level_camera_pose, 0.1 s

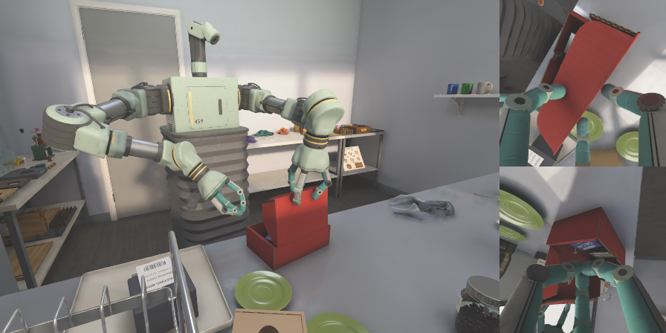R -36 328 672, 71 69 -14, 37 -19 91, 0, tips 0 -8 143, 6 3 142, -6 3 142. L 140 265 638, -13 97 21, 99 12 3, 55, tips 0 36 146, 30 -18 146, -31 -18 147. Base. Camera 1238, -1 27 96, 100 2 0
R491582418571569486537481591000t500500500i500500500m500500500 L535566410487597521599512503055t500500500i500500500m500500500 B500500500

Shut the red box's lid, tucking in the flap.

R491584418562578502548459577014t500494504i507505504m493505504 L535567409488597520599512503055t500501501i498499500
